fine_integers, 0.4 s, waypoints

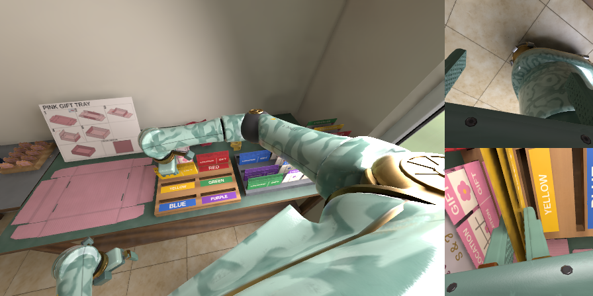R 499 -60 931, 17 -12 -98, -91 36 -20, 13. L 346 264 735, 0 0 -100, 0 -100 0, 110. Base. Head -32 48. Camera 113 -41 1434, 57 -36 -74, -53 -85 0
49934,-6045,93063,-17035,25345,-3054,1260,34612,26425,73544,-31412,1,15,11000,0,0,0,-5586,8373

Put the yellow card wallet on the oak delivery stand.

50153,-4306,90298,-16983,25302,-3188,997,34589,26383,73566,-31415,0,4,11000,-10,-10,-1,-5578,8377
